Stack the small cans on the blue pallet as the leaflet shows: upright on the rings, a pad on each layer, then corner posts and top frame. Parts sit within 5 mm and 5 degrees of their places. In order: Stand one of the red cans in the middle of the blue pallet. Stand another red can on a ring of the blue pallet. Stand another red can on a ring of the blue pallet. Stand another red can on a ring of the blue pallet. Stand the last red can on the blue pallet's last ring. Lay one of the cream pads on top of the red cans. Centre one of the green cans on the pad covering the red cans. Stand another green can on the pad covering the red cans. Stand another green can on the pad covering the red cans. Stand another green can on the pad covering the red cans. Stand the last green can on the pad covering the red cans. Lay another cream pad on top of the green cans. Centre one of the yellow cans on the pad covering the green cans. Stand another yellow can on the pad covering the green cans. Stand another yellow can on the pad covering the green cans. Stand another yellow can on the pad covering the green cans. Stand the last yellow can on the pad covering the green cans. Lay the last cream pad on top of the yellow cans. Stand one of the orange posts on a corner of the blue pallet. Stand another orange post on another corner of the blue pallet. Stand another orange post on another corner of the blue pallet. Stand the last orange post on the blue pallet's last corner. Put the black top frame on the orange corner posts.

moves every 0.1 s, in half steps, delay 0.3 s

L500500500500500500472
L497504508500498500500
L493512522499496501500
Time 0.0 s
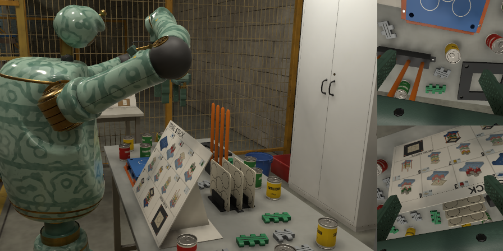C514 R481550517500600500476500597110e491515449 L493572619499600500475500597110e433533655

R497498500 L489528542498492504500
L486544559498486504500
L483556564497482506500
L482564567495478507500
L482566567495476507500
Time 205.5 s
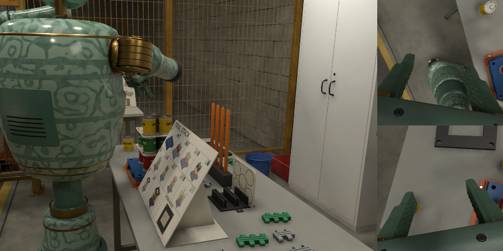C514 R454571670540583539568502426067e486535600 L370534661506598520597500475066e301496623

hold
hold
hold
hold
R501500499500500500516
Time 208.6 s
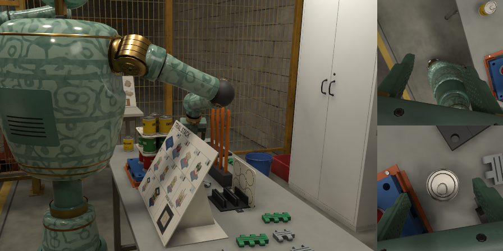C514 R508619639496591542600500507083e529549549 L370534661506598520597500475066e301496624

R500540506
R500534500
R500532500
R501528499
R499520499
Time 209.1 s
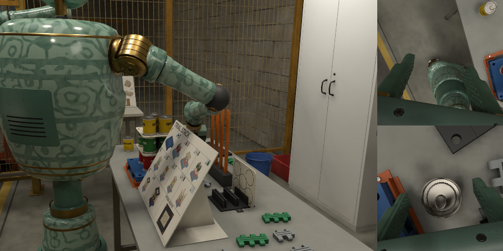C514 R508629643496591542600501507083e526554553 L370534661505598520597500475066e301496624

R500514500
hold
hold
hold
R499500499500500500460
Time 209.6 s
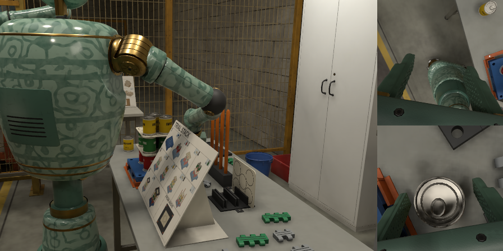C514 R508636643496591542600501507083e523557554 L370534661505598520597500475066e301496624

R499500499500500500460
R500500500500500500472
hold
R500488500
R500470500
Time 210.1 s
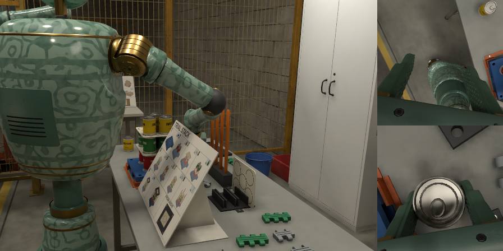C514 R508636643496591542600501507053e523558554 L370534661505598520597500475066e301496624

R500442500
R499416499
R497402497500502500500
R494396497500506500500
R483396493500514500500
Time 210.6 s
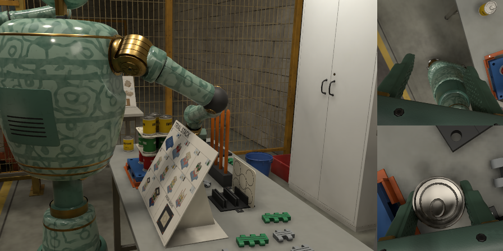C514 R508630643496591542600501507053e525555553 L370534661505598520597500475066e301496624

R468400488499520501500
R457406485499524501500
R450406483500528500500
R446410482499528499500
R443414479499528499500
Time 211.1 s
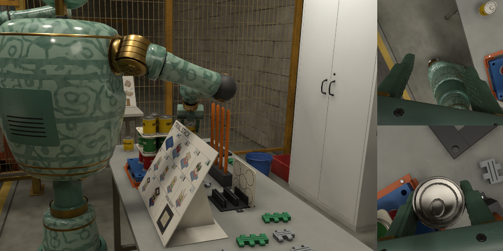C514 R504602641500591542600501497053e531544551 L370534661505598520597500475066e301496624

R439418477500530500500
R433420477500528500500
R432426475497524500500
R435434475499522499500
R446456482500518500500
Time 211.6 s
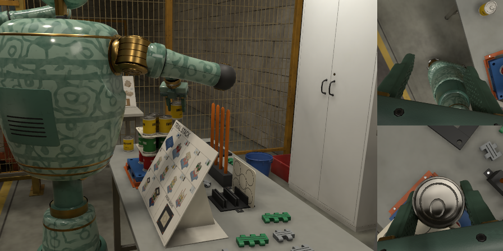C514 R489578635511591541596502470053e531535559 L370534661505598520597500475066e301496624

R464480487500510500500
R481496491
R492498497500502500500
R499498499
hold
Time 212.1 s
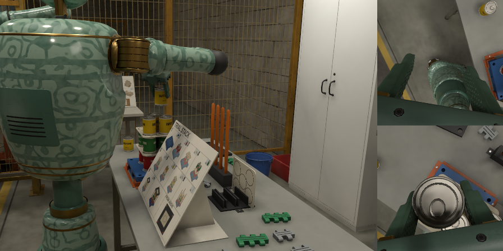C514 R474565629518591537589501454053e526524572 L369534661505598520597500475066e301496624

hold
R499512499
R499530499
R499548499
R499558499
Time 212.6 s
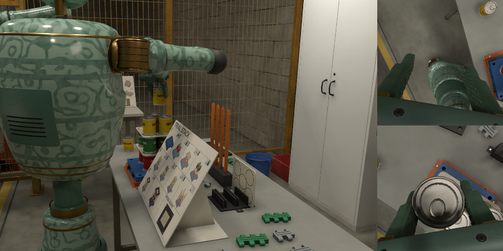C514 R473565629519591537588501453053e525524573 L370534661506598520597500475066e301496624

R500556497
R500546497
R499536499
R499532499
R499530499
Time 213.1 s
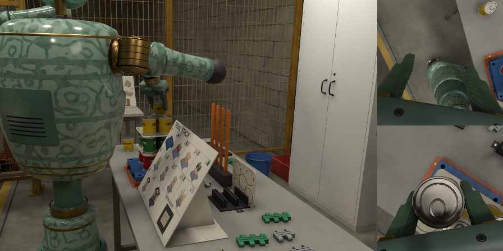C514 R473579629519591537588501453053e524533571 L370534661506598520597500475066e301496624

R499528499
R501522499
R500514497
R499506499
hold
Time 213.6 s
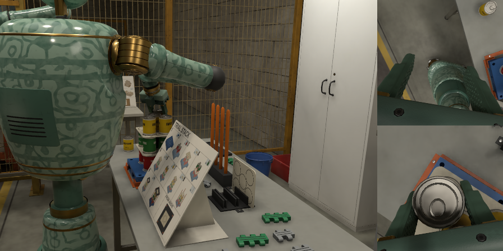C514 R473588629519591537588501453053e524539570 L370534661506598520597500475066e301496624

hold
R500498500
hold
hold
hold
R499500499500500500514
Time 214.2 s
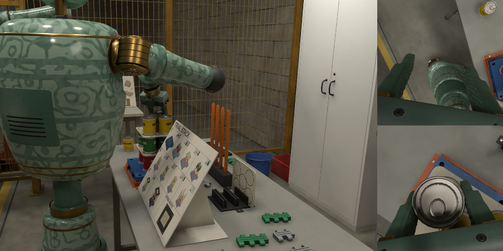C514 R473589629519591537588501453053e524540570 L370534661505598520597500475066e301496624

hold
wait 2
R501498499 L500500500500500500516
R500484497 L508510503
R499466499 L521524508
R499444501500496500500 L533544516501502499500
